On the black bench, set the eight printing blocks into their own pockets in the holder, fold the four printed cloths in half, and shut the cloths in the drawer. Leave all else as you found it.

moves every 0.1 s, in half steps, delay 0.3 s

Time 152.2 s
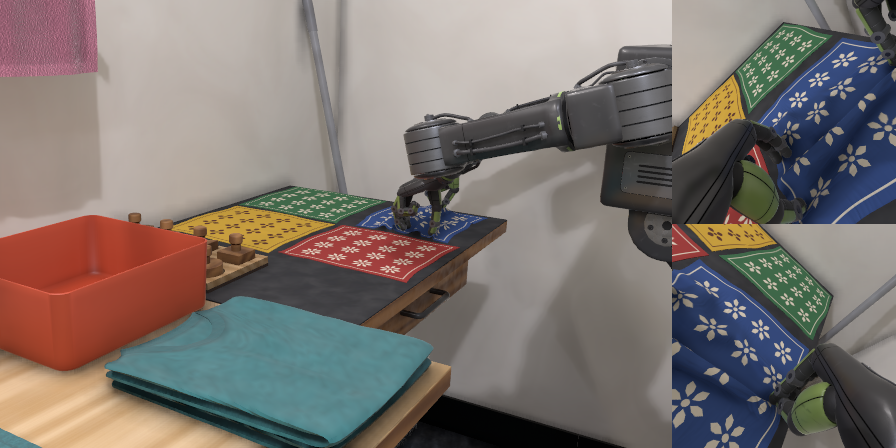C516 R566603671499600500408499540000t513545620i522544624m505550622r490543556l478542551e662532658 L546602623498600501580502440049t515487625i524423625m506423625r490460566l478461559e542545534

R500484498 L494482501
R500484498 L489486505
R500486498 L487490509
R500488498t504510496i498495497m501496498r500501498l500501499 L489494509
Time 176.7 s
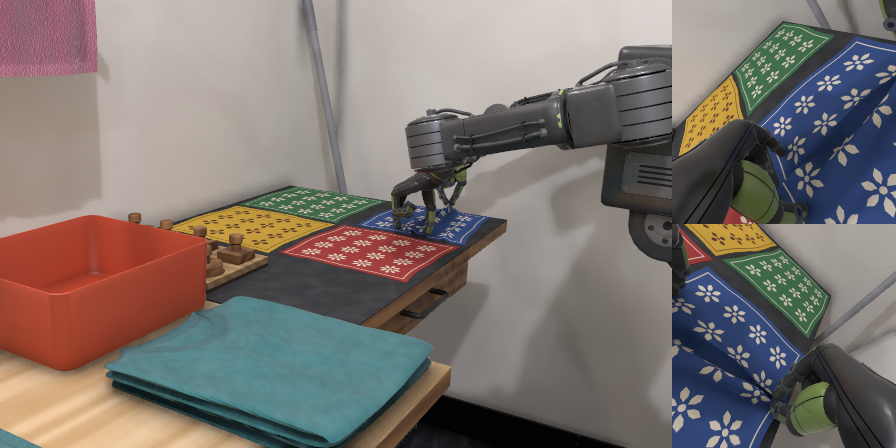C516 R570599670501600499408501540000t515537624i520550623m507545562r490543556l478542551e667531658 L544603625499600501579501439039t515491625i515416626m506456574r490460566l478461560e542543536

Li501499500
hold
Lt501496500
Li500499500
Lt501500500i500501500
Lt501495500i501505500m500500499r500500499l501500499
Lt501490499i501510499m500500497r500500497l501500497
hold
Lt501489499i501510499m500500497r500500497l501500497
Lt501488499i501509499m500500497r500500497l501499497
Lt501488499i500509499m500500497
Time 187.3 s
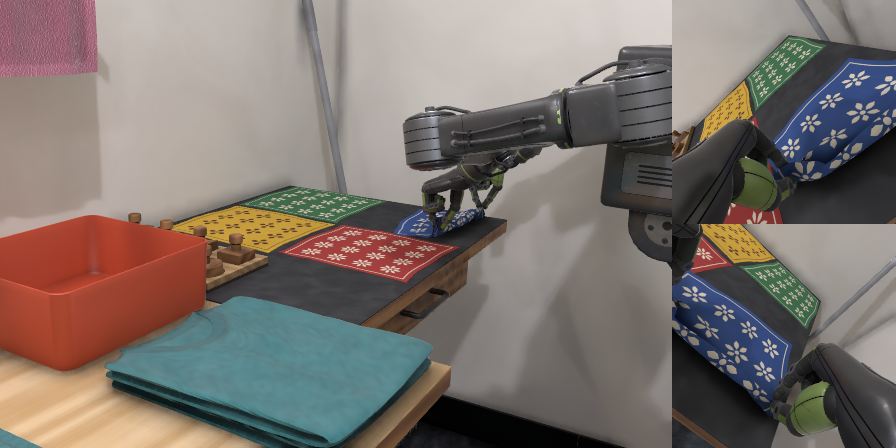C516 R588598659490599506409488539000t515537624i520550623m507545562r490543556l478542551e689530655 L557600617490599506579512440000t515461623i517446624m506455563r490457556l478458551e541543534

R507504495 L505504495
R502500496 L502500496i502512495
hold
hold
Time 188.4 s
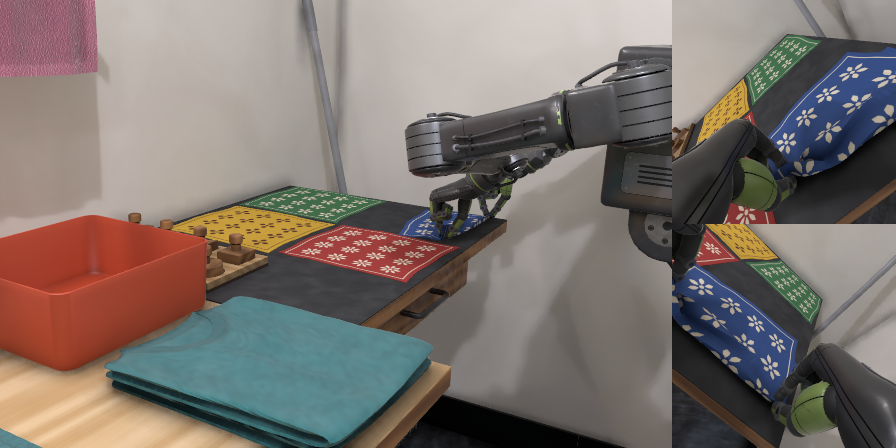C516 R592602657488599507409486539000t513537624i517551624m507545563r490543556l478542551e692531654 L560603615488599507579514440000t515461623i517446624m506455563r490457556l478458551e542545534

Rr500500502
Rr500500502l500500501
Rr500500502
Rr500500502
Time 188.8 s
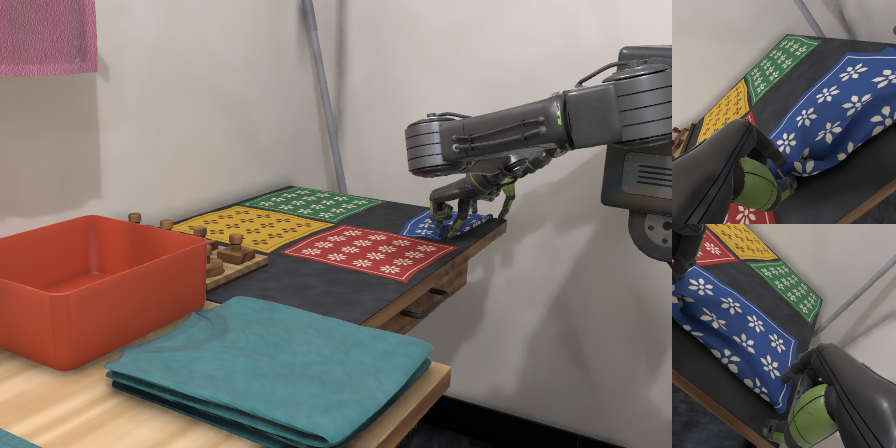C516 R592602657488599507409486539033t515514625i515580626m506544573r490541563l479539558e692531654 L560603615488599507579514440000t515461623i517446624m506455563r490457556l478458551e542545534

hold
R500496498r500499501
hold
R500492498
R500490498
R498488498498500496500
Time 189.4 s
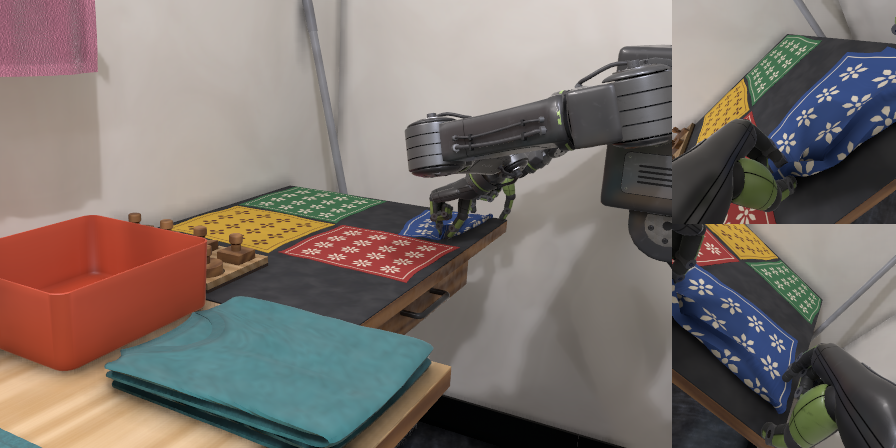C516 R592602657488599507409486539035t515512625i515582625m506544574r490540566l478539560e692531654 L560603615488599507579514440000t515461623i517446624m506455563r490457556l478458551e542545534

R494488497497500494500
R490486499497500494500
R488486503495500493500e479488508
R485490504497500494500e479492508
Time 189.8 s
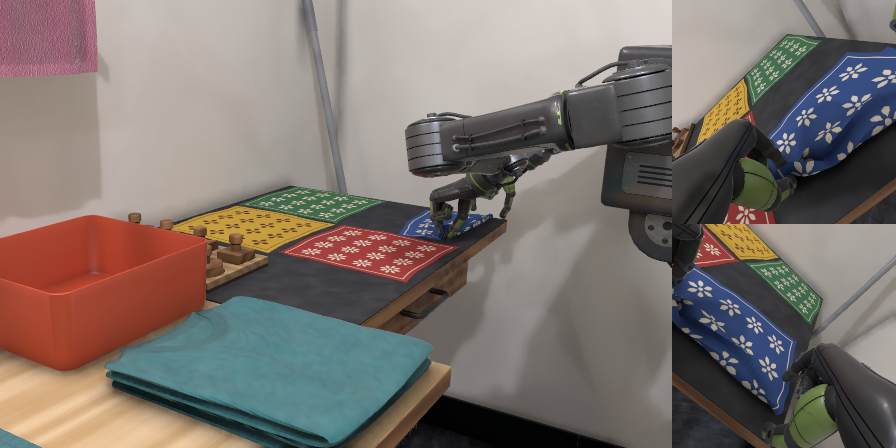C516 R592600657490599506409488539035t515512625i515582625m506544574r490540566l478539560e692531654 L560603615488599507579514440000t515461623i517446624m506455563r490457556l478458551e542545534

R486494502498500496500
R490498501498500496500
R490498503498500496500
R494500501
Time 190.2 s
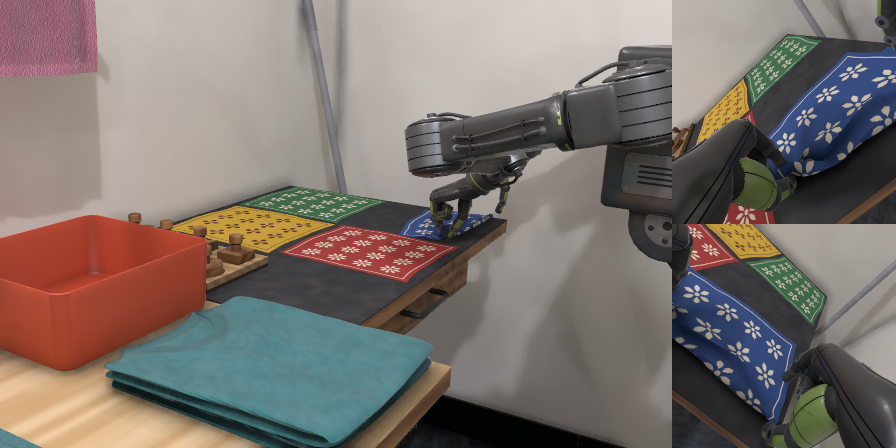C516 R589598657495600503408494539035t515512625i515582625m506544574r490540566l478539560e688529656 L560603615488599507579514440000t515461623i517446624m506455563r490457556l478458551e542545534

R498504500
R500506498500500500500
R500504496
hold
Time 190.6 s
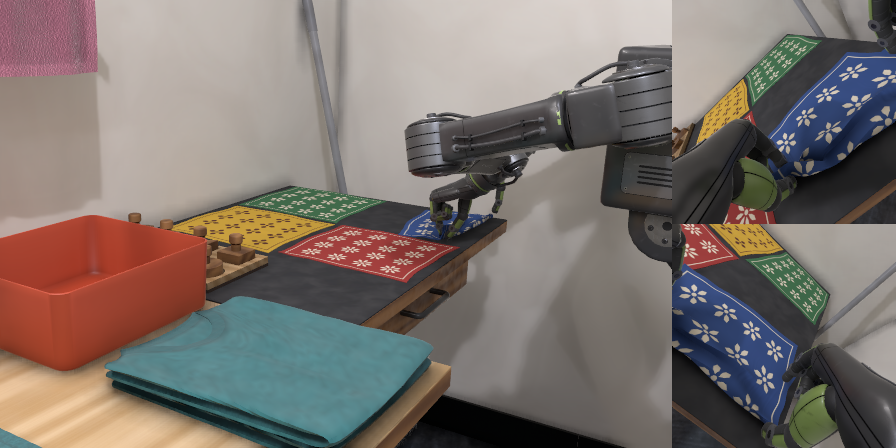C516 R587599658497600502408496539035t515512625i515582625m506544574r490540566l478539560e685529656 L560603615488599507579514440000t515461623i517446624m506455563r490457556l478458551e542545534

hold
hold
R500502498502500502500
R500506498503500504500
R500510498503500504500
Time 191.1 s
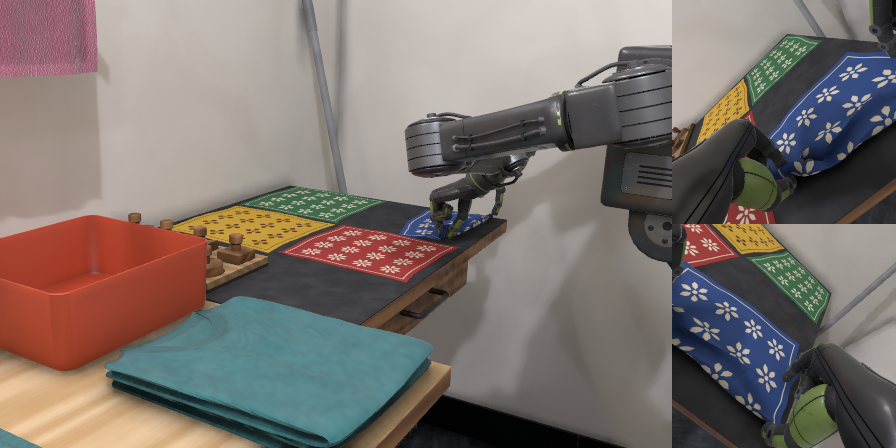C516 R587600658497600502408497539035t515512625i515582625m506544574r490540566l478539560e684530656 L560603615488599507579514440000t515461623i517446624m506455563r490457556l478458551e542545534

R500512498
R500510498
R500506498
R502506496
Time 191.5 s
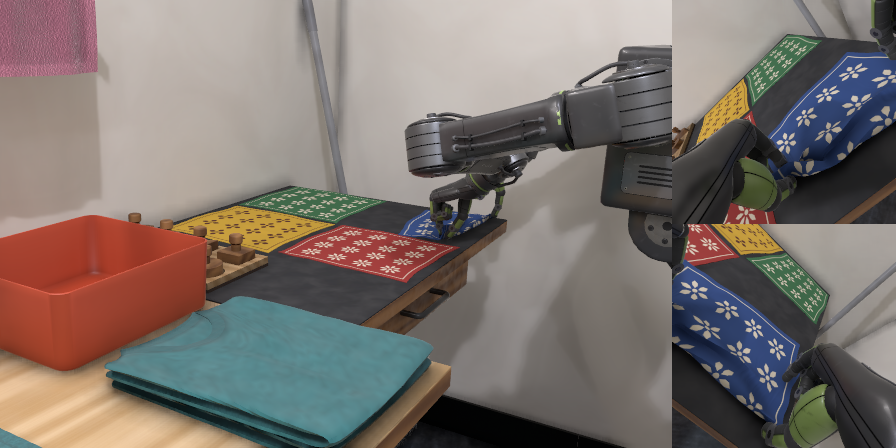C516 R587602658495600504408494539035t515512625i515582625m506544574r490540566l478539560e685531656 L560603615488599507579514440000t515461623i517446624m506455563r490457556l478458551e542545534

hold
R502504498
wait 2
R502502498
hold
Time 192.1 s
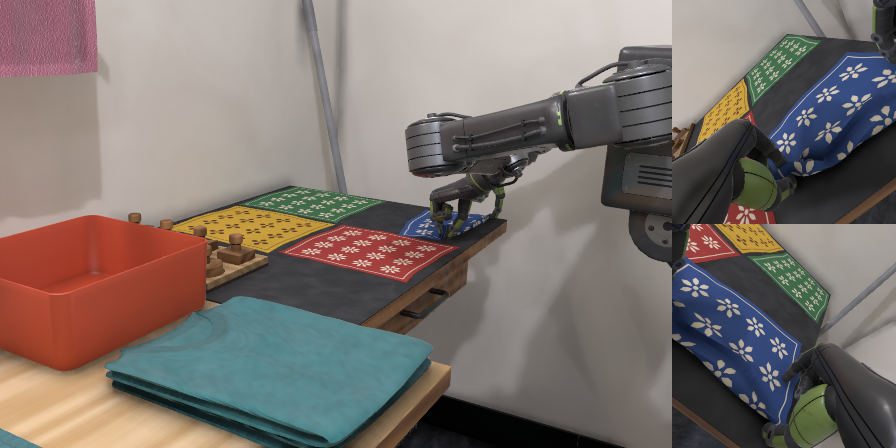C516 R587603658495600504408494539036t515512624i515582625m506544574r490540566l478539560e684531656 L560603615488599507579514440000t515461623i517446624m506455563r490457556l478458551e542545534

hold
Rt500512500i500488500
hold
Ri500488500
Rt501508500i500497500
Rt501505499i501494499r500500499
Rt501512498i501488497m500500497r500500497l501500498
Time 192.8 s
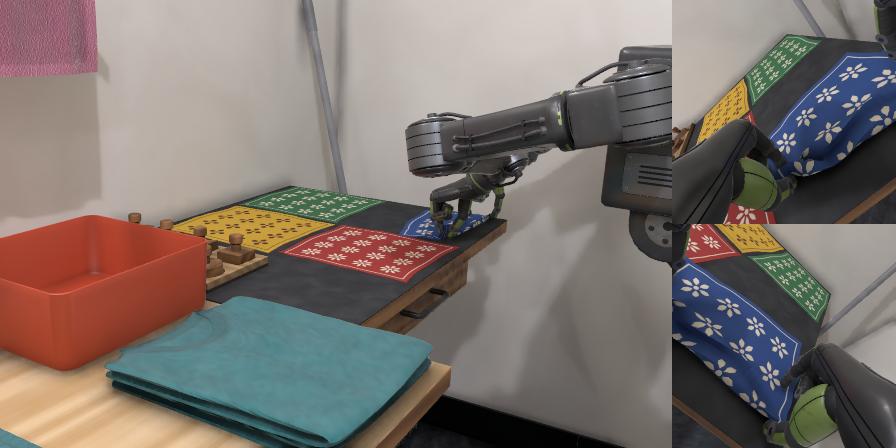C516 R587603658495600504408494539026t514516625i515571626m506544574r490540566l478539560e685531656 L560603614488599507579514440000t515461623i517446624m506455563r490457556l478458551e542545534

R500500498t501518496i502482495l501500497
Rt502518496i502486496m500500497r500500497
R500498498t501512497i501490497m500500497r500500497l501500497
R500500498t500503500i500498500m500500497r500500497
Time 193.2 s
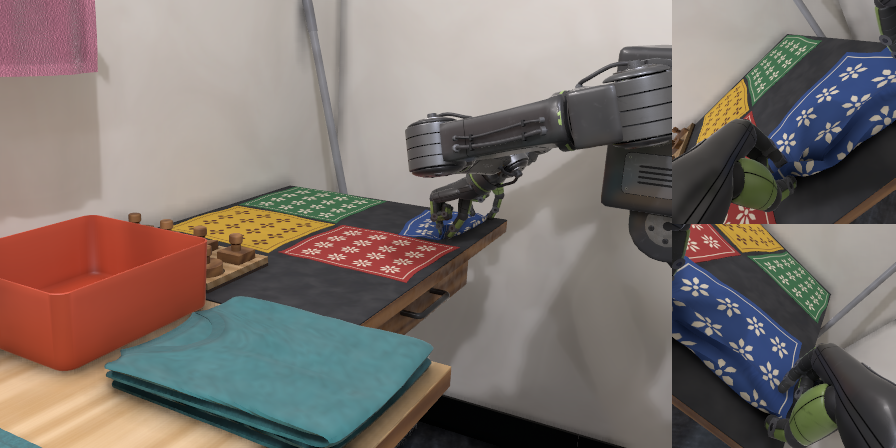C516 R587603658495600504408494539013t515524624i516561624m506544572r490540564l479539558e685531656 L560603615488599507579514440000t515461623i517446624m506455563r490457556l478458551e542545534

R500502498t500499501i500501502m500500497r500500497l500501498
R500502498t500498501i500502502m500500497r500501497l500500498
R502502498t500497501m500500497l500501498
R502504498i499501501m500501498r500502499l500501499
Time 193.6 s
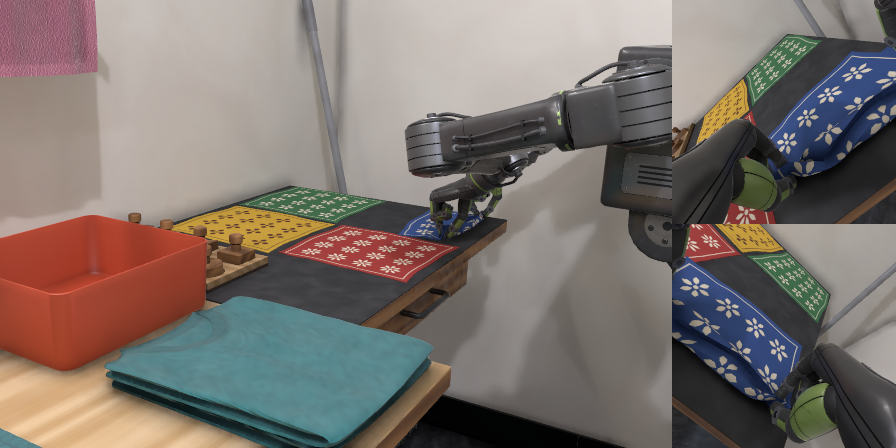C516 R587603658494600504408493539000t516535622i517552622m506544569r490540561l479539555e685531656 L560603615488599507579514440000t515461623i517446624m506455563r490457556l478458551e542545534

Rt499496502i499501501m500500501r500501501l500501501
Ri499502501m500500503r500500502l500500502
R502502496500500500500m500500504r500500503l500499502
R506504497i500501500m500500503l500499502
R509504495500500502500m500500503r500500502l501500502
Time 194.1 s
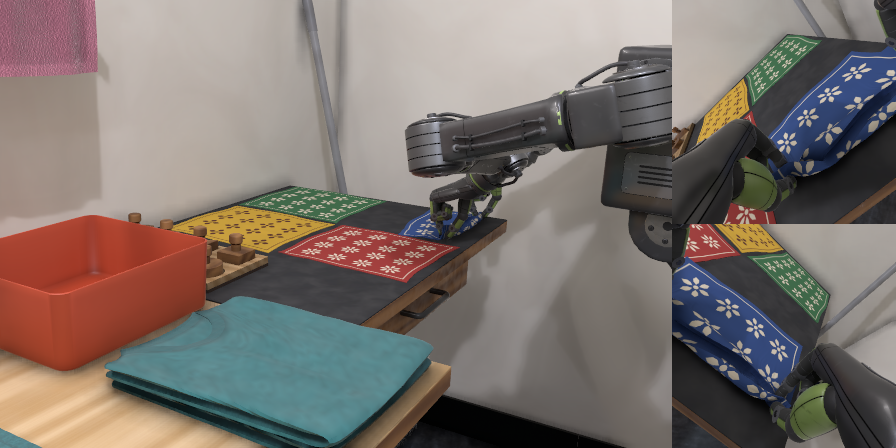C516 R587603658494600504408493539000t516535622i516554624m506544566r490541559l479541554e684532656 L560603614488599507579514440000t515461623i517446624m506455563r490457556l478458551e542545534

R509504495502500502500r500499502l501500502
R509504493i500499500
R511504493m500500501r500500502
R511504493500502500500i500499500l500500501
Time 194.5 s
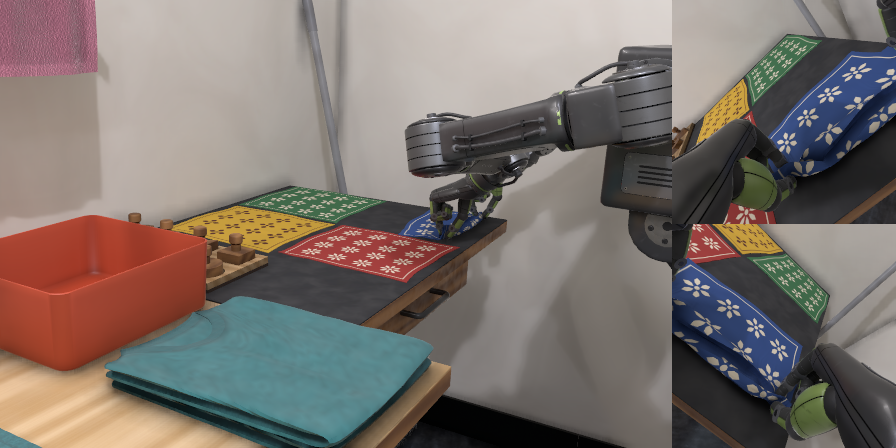C516 R587603658493600504408492539000t515536623i516556625m507544571r490541562l479540556e685532656 L560603615488599507579514440000t515461623i517446624m506455563r490457556l478458551e542545534

R511504493m500500501
R511504493502500500500
R509504493
R509506495500500500500
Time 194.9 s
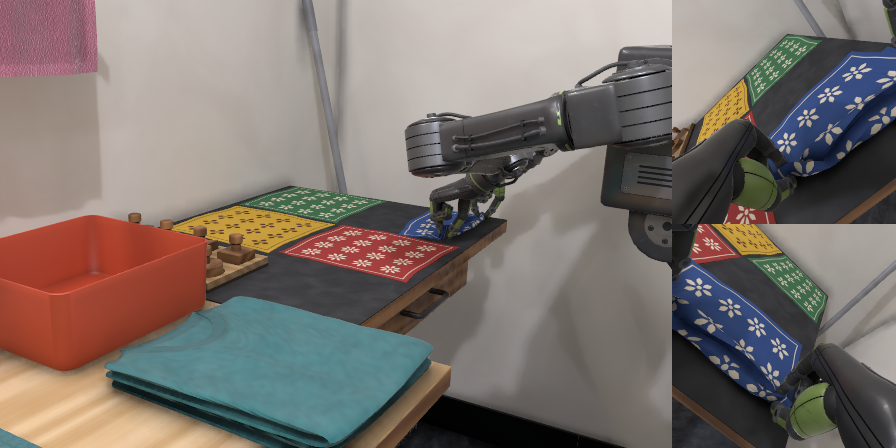C516 R589603657492600505409491540000t515536623i516557625m507544572r490541564l479540558e687532655 L560603615488599507579514440000t515461623i517446624m506455563r490457556l478458551e542545534

hold
hold
R504504497
Rm500500501
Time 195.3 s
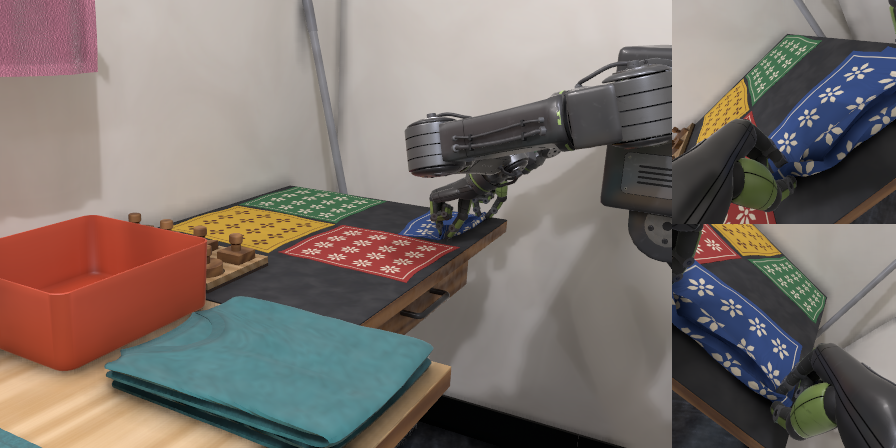C516 R590603657491599506409489539000t515537623i516558626m507544572r490541564l479540558e688532655 L560603615488599507579514440000t515461623i517446624m506455563r490457556l478458551e542545534

hold
hold
R500498498500500500500
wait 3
R500498498
hold
Rt500497501
hold
Rt500497501
Rt500494501i500504501r500500501l500500501
Rt500489501i499512501m500500501
Rt500487501i499516500
Rt500487500i499513499
Rt500488500
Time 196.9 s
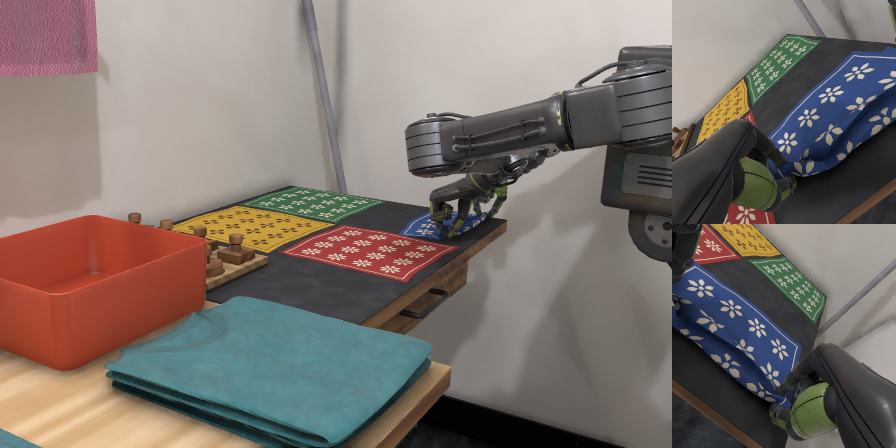C516 R589603657491599505409489539002t515533624i516557625m507544573r490541565l479540558e688531655 L560603615488599507579514440000t515461623i517446624m506455563r490457556l478458551e542545534

Rt500489500r500499501
Rt500490501
hold
R504504497t500492501
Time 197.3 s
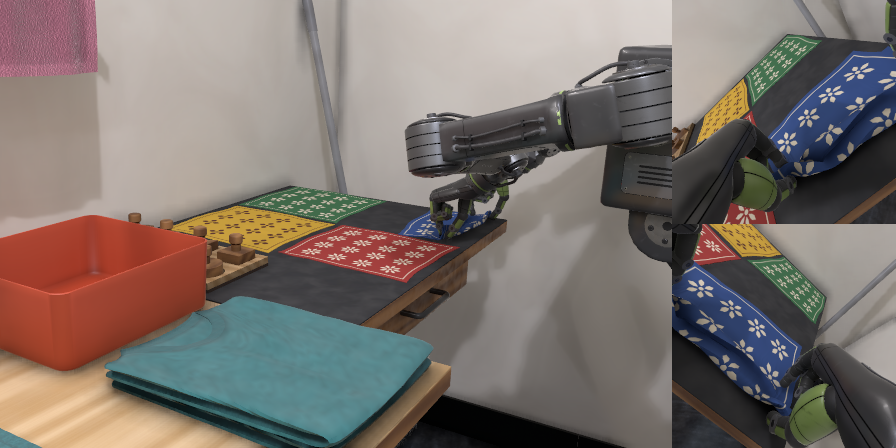C516 R589603657491599505409489539020t515523623i515573625m507544574r490541565l479540559e688531655 L560603615488599507579514440000t515461623i517446624m506455563r490457556l478458551e542545534

R507504495
R506500497498500496500
R502492498495500491500
R498484502495500491500t499494501
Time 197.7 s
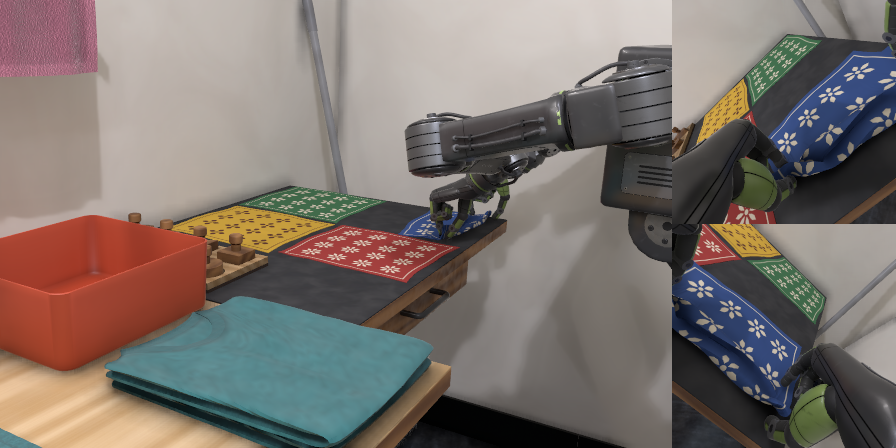C516 R589603657491599505409489539024t515520624i515574625m507544574r490540566l479540559e688531655 L560603615488599507579514440000t515461623i517446624m506455563r490457556l478458551e542545534

R494478501495500493500t500502500
R492482501495500493500t500506500
R490488503497500494500
R489494505497500492500
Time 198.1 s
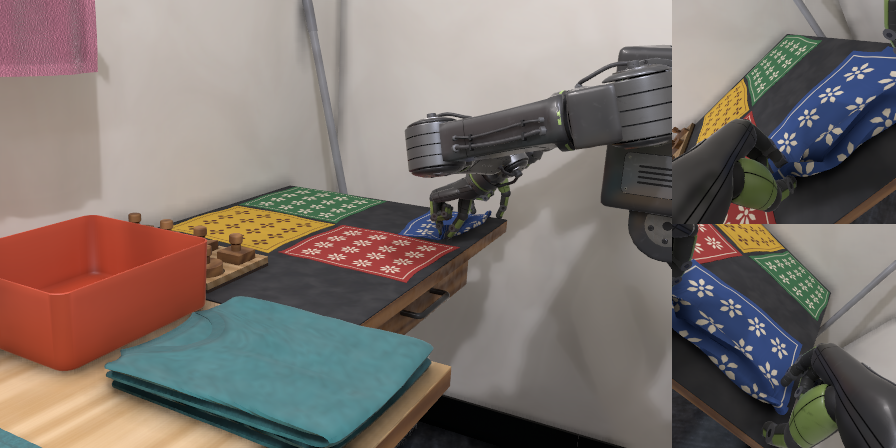C516 R590601657496600502408496540031t515513625i515574625m507544574r490540566l479540559e687531655 L560603615488599507579514440000t515461623i517446624m506455563r490457556l478458551e542545534

R489498505497500492500
R492504503497500496500
R496510502
R498510498
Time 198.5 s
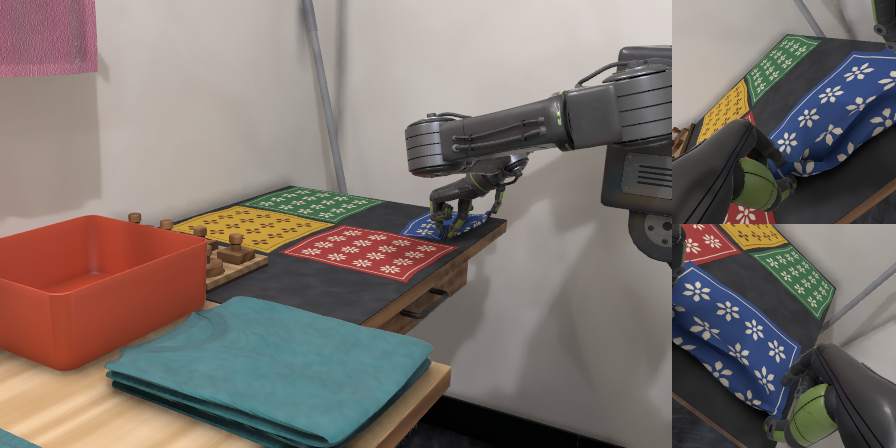C516 R588599658502600499408503540025t515519624i515574625m507544574r490540566l479540559e684530656 L560603615488599507579514440000t515461623i517446624m506455563r490457556l478458551e542545534

R500508496
hold
hold
R500498498
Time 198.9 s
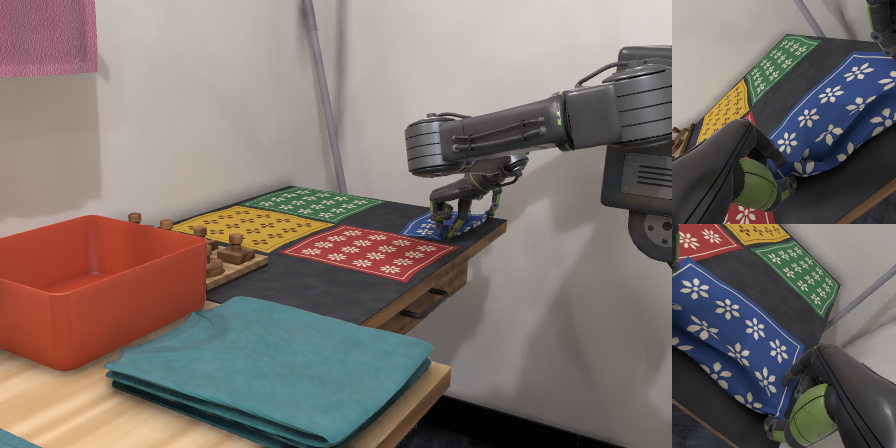C516 R587602658504600497408504539025t515519624i515574625m507544574r490540566l479540559e681531657 L560603615488599507579514440000t515461623i517446624m506455563r490457556l478458551e542545534

R500500498
R500504498
R500506498
R500506498t500502500i500499500
R502506498500500498500t500508499i501494500m500500499r500501498l500500499
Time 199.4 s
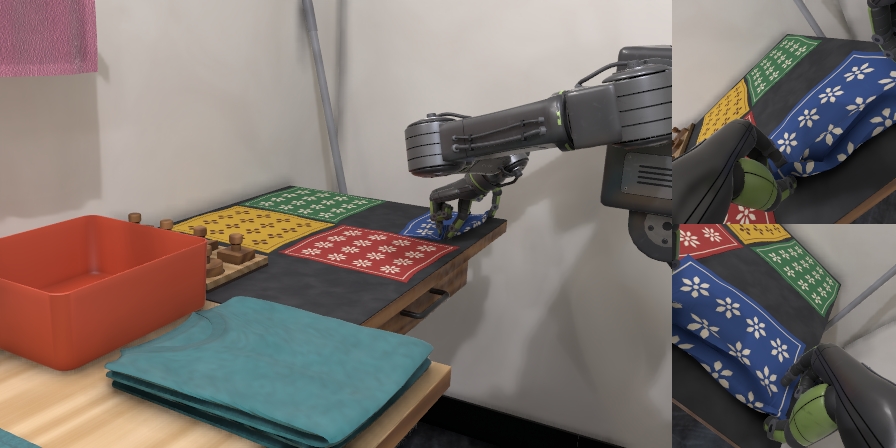C516 R587602658504600498408504540025t515519624i515574625m507544574r490540566l479540559e681531657 L560603615488599507579514440000t515461623i517446624m506455563r490457556l478458551e542545534

Rt501513497i502489498m500500497r500500497l500500497
R504502497t501511498
R509502495t500505499i500493499m500500497r500500497l501501498
R511500493t499499501i499499501m500500497r500500497l501501498
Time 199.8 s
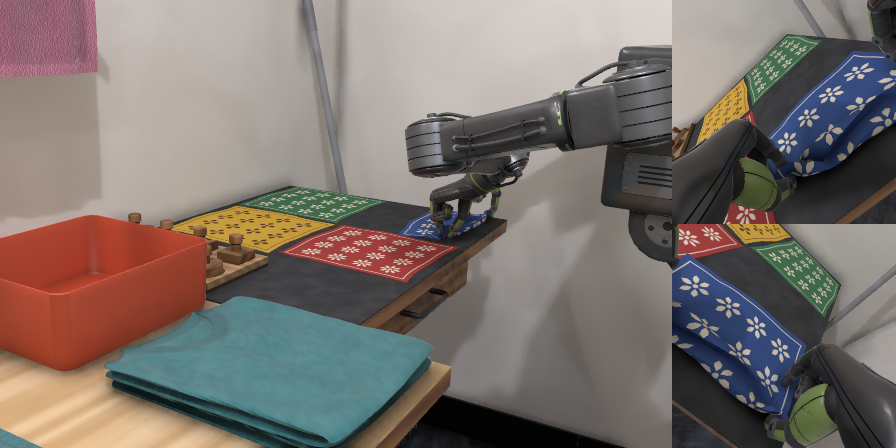C516 R587603658503600498408504539022t515521624i515573625m507544574r490540566l479540559e681531657 L560603614488599507579514440000t515461623i517446624m506455563r490457556l478458551e542545534

R511500491t499497501i499502501m500500497l500501498
R513502491m500500497r499501498l500500498
R515502492m500500499l500499500
R517502490t500499501m500500501r500501501l500499501
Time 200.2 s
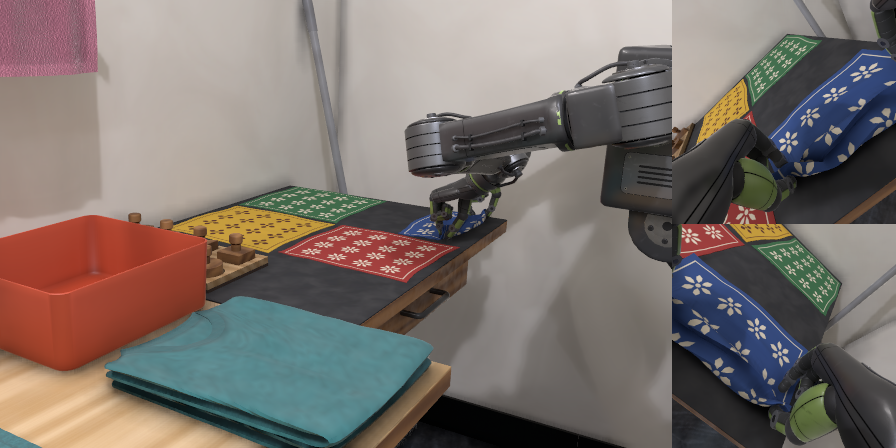C516 R588603658504600498408504539009t516531623i516565624m507544570r491540562l479540556e682531657 L560603615488599507579514440000t515461623i517446624m506455563r490457556l478458551e542545534

R517500490t500499501i500499501m500500502l500499502
R517500490t500499501m500500503r500500502
R517502490t500499500r500500502l501500502
R517502490i500496500m500500502
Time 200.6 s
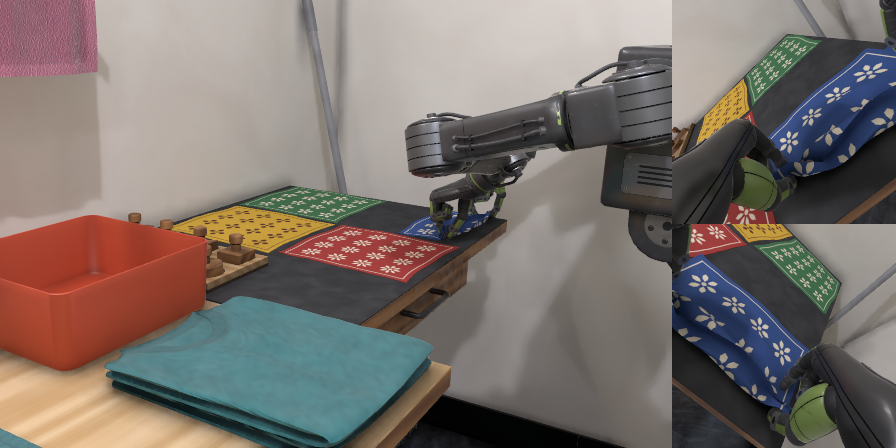C516 R590603657503600498408504539013t515528624i515568625m507544568r490541560l479540555e684531656 L560603615488599507579514440000t515461623i517446624m506455563r490457556l478458551e542545534

R517502490t500501500r500500502
R517502490t500493500i500503499m499499503r500499503l500500502
R517500490i501505499m499500502r500500502
R515500490i501505499m500500502r500500502
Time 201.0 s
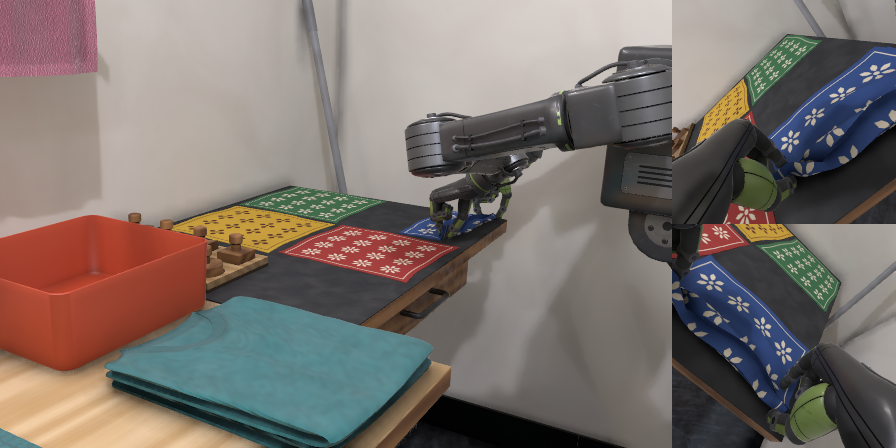C516 R593603655503600498408504540015t515527624i515570626m507544571r490541563l479540557e687530655 L560603615488599507579514440000t515461623i517446624m506455563r490457556l478458551e542545534

R511500491t500497500l500500501
R507500495m500500501
Ri500498500
Ri500497500
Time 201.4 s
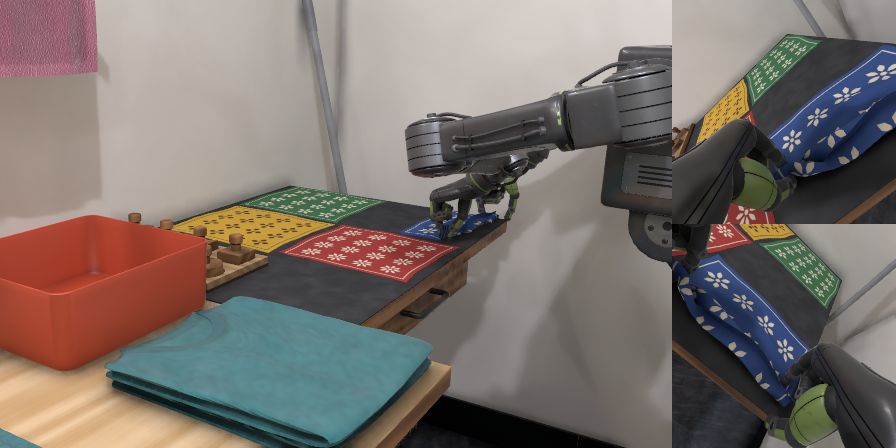C516 R596603654504600498408504540024t515521624i515576625m506543573r490541566l479540559e690530655 L560603615488599507579514440000t515461623i517446624m506455563r490457556l478458551e542545534

Ri500496500
hold
Ri500496500
Rt500501500i500498500
Rt500502500i500497500 Lt502490496i502509497m500500501r500500501l501501501
Rt501508499i501492499m500500498r500500498l500500499 L500498498t501502499i500497500m500500502r500501502
R500498498t500503500i500497500m500501500r500500499l500499500 L500496498t500514501i498486502m500500506r500502506l501503505
R500496498t501508499i501491499m500500499r500500498l500500499 L500494498t500517501i498482501m500501509r500502509l500502505
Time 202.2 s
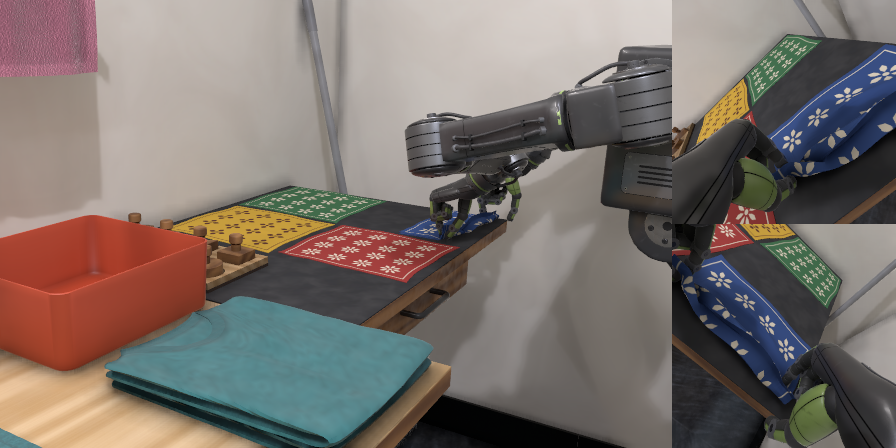C516 R597603653504600498408504539025t515520624i515576625m506543574r490541566l479539559e691530655 L560603615488599507579514440000t515461623i517446624m506455563r490457556l478458551e542545534

R500492498t500497501i500500501m500500501r500500501l500500501 L500492498t500515501i499485501
R498492498m500500501 L502494496t500511500m500501504l500500502
R498492498 L502494496t500504500i500498500m500500502l501500502
L502494496t500501500
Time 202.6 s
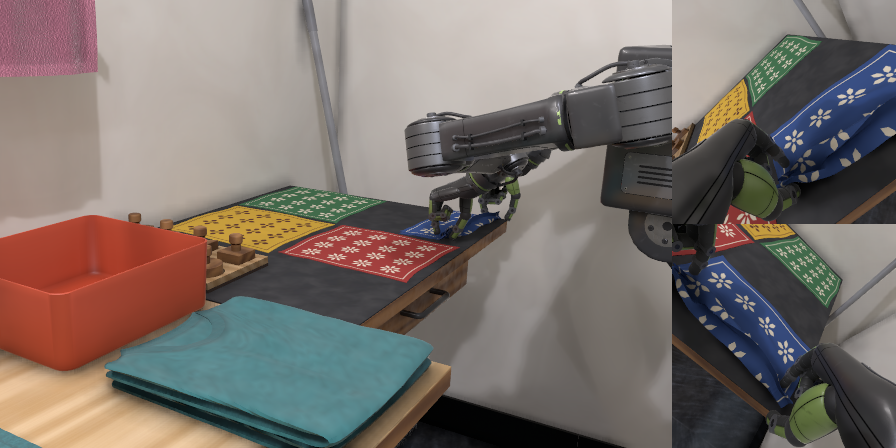C516 R597603653504600498408505540015t516527624i516570625m506543573r490541565l478539559e691530655 L560602615488599507579514440015t515474624i515431625m506456571r490460564l478461556e542544534

R500494500 L505494495t500499500l500500502
R498494500 L507494495
R498490500 L507490495l500500501
R498486498 L505486495
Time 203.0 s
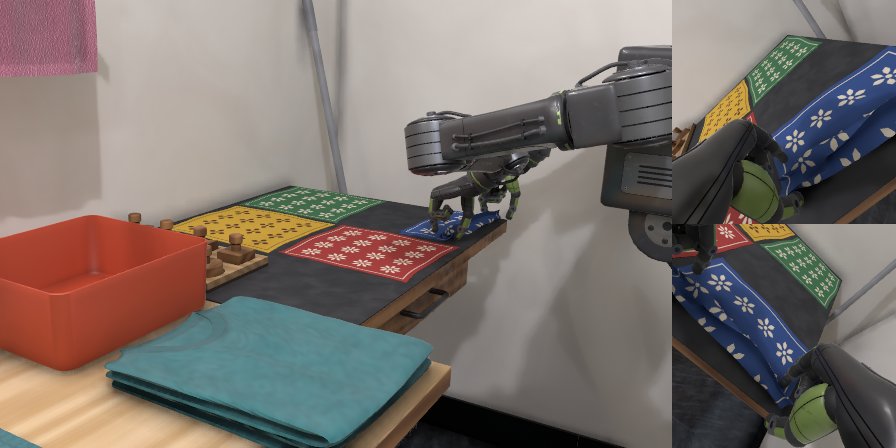C516 R597602653504600498408505540021t515522625i515573626m506544574r490541566l478539560e690529655 L561602614488599507579514440023t515480624i515427625m506456574r490460566l479461558e542544534

R498480500 L502482496
R496474500 L500476498
R498472498 L500470498
R500470498 L500470498
